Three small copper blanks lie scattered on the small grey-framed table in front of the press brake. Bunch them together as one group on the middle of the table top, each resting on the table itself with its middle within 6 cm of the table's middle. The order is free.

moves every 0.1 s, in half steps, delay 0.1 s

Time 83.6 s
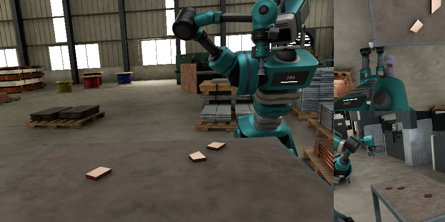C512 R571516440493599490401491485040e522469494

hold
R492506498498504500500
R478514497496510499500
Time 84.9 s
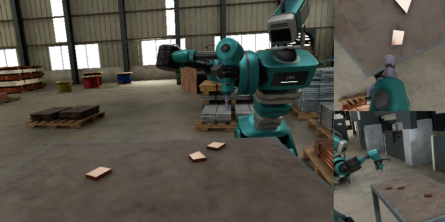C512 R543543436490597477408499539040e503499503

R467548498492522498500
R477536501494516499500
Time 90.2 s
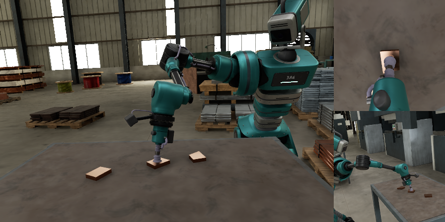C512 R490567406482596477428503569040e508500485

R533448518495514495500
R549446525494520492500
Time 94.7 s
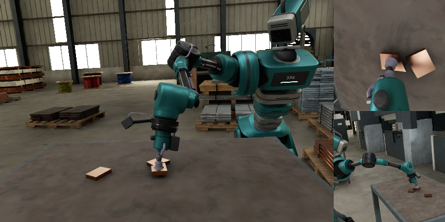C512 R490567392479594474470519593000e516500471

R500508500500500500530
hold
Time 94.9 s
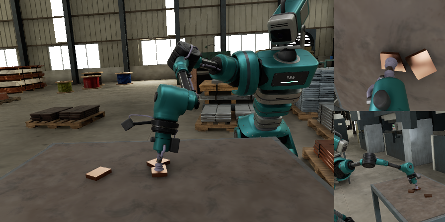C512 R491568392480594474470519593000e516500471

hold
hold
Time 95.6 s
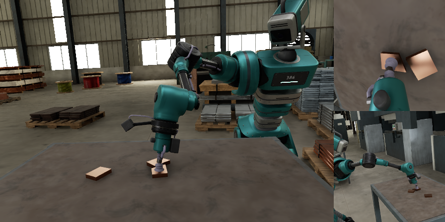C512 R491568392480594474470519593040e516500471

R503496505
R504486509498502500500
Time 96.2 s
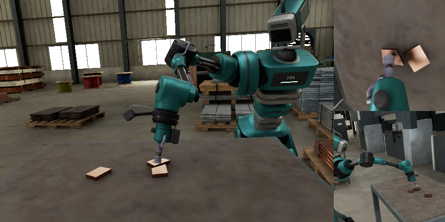C512 R490561394477592469475525594040e513498476

R447468497476522504500
R438476493474522504500
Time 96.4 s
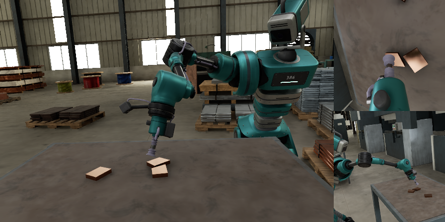C512 R486557394473589463482533593040e511497480

R436482492474522506500
R434490492474522506500
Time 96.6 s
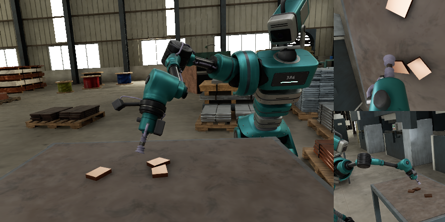C512 R479555394468585457489542590040e510498482

R434496492474522504500
R435498490474522506500
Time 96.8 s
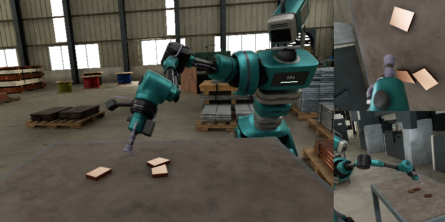C512 R471554393463579452496550586040e509499482

R435500490476524506500
R435504488476524506500
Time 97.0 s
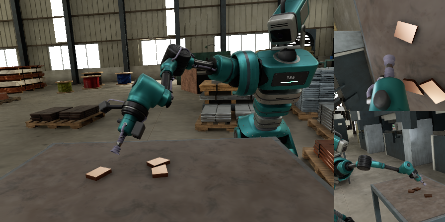C512 R464554392457574448502558581040e509501482

R435508488474522506500
R440512491476520504500
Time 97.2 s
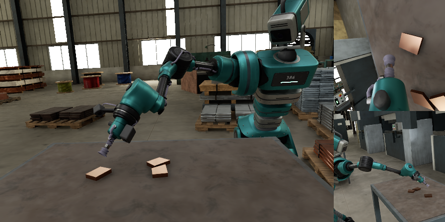C512 R457554390450568446508566575040e509504479

R450514494480518505500
R463512493484514504500
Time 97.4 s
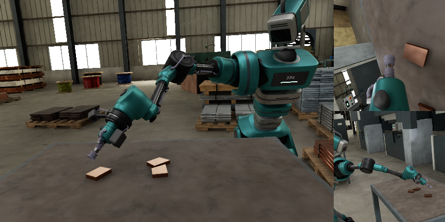C512 R450556389445562444513572568040e510507477

R474512496489508501500
R488508499494504500500
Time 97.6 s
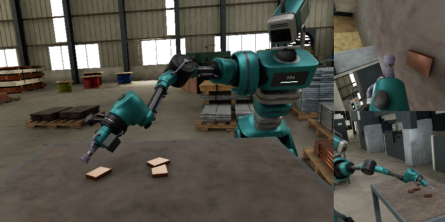C512 R447557389442559444515576564040e511511474

hold
hold
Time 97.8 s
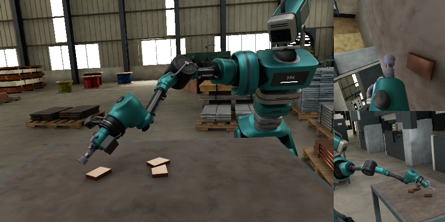C512 R446558389441558443515577562040e511513473

hold
R497514497
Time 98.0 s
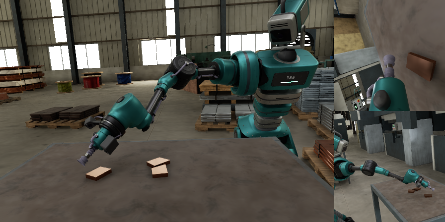C512 R446558389441558443515577562040e511513473

R495528497
R495532497
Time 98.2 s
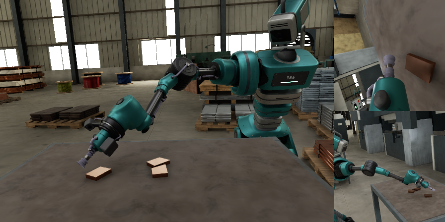C512 R445560388441558443515577562040e512514473

R496528499
R499522498
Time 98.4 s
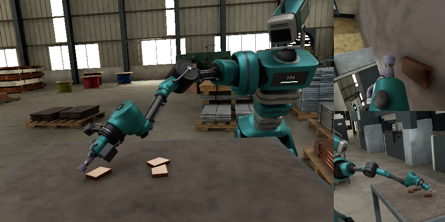C512 R445563388441558443515577562040e513516471

R500516498
R505508505502500499500
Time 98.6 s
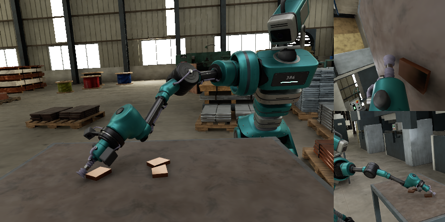C512 R445566388441558443515577562040e514518470

R510502511505500495500
R517500516508500492500
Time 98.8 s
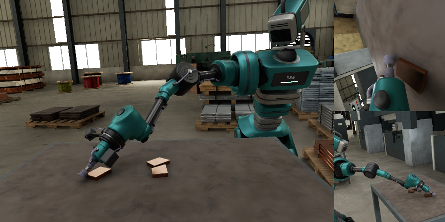C512 R445566389442559444516576563040e513518470

R521500522511500488500
R528502530515502483500
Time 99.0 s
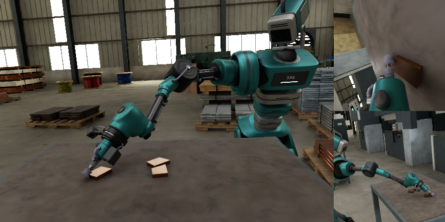C512 R448566390444563446519573566040e512515472

R533502531517500482500
R529502526516500483500
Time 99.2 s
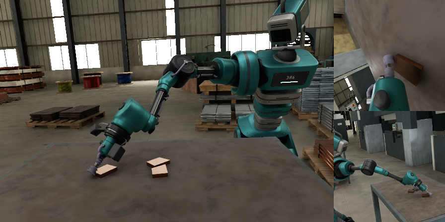C512 R451566394448569450524568570040e511511475

R522500520514500487500
R514490512508500492500
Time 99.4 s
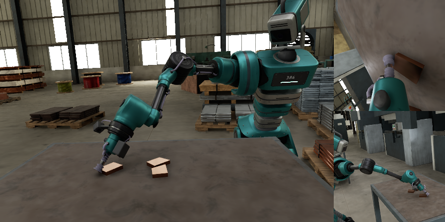C512 R454566396452575454527562573040e510509477

R508476508506500493500
R515462516511500488500
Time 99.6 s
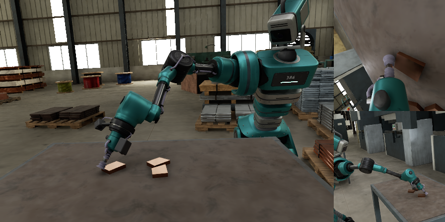C512 R455565398455578456529559575040e509507478

R527456525517500482500
R537458532522500479500
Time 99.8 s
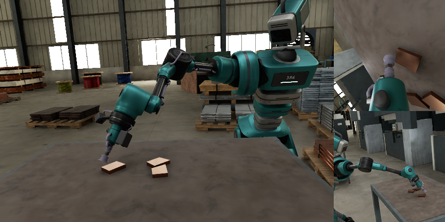C512 R457560400459582460532554578040e509505480

R540466537522500479500
R533476533519500482500
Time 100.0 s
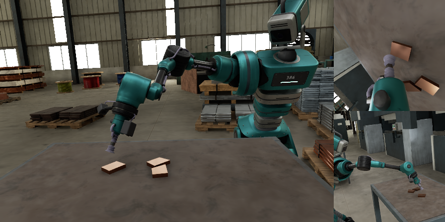C512 R461556403466588467536545582040e508502482

R524484527514500485500
R515492514508500492500
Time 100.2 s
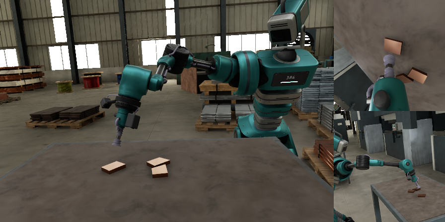C512 R465554407472592472538537585040e508500485

hold
hold
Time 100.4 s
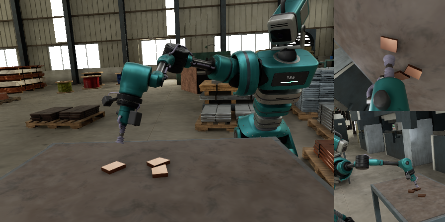C512 R466553408474593474539534586040e508500486

hold
R491520494500502500460
R483542487
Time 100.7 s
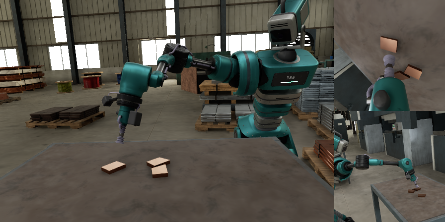C512 R466553408474593475539534586040e508499485

R482552483
R483552484
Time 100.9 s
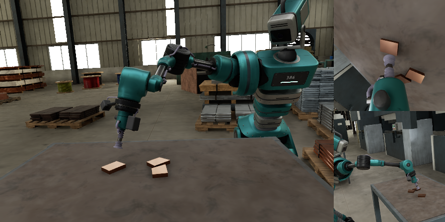C512 R464557407474593475540534585040e509501482

R485546486
R486534488
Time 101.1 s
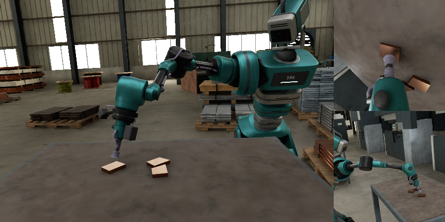C512 R462563405474593475540534585000e510504478

R490522491
R493518494
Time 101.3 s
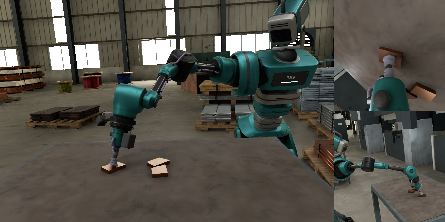C512 R461567404474593475540534585000e512507474

hold
hold
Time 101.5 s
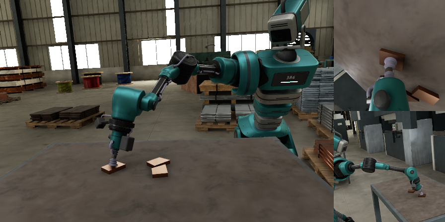C512 R460568403474593475539535585000e513508472

R498496501
R498486500
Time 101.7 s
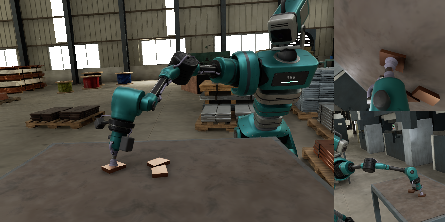C512 R460568403474593475540534585000e513509472

R503466497
R509450498
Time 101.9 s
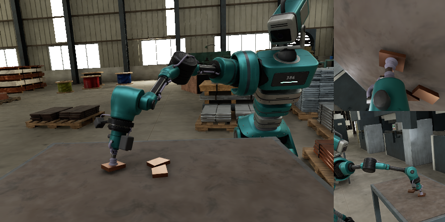C512 R460567403474593475540534585000e513508472

R513454497
R516466494
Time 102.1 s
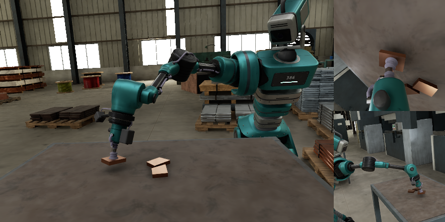C512 R461562403474593475540534585000e512505474

R512482495
hold
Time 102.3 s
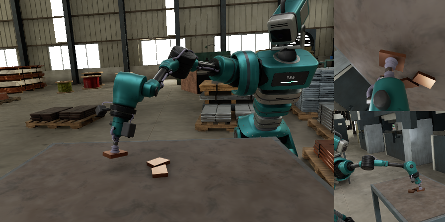C512 R463558402474593475540534585000e512503475

R498498500498500501500
hold
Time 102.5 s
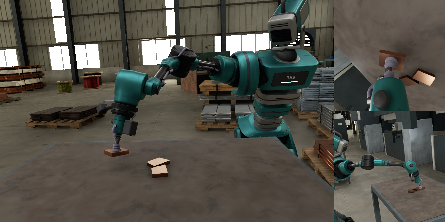C512 R463557402474593475540534585000e512503475

hold
R518496492500496500500
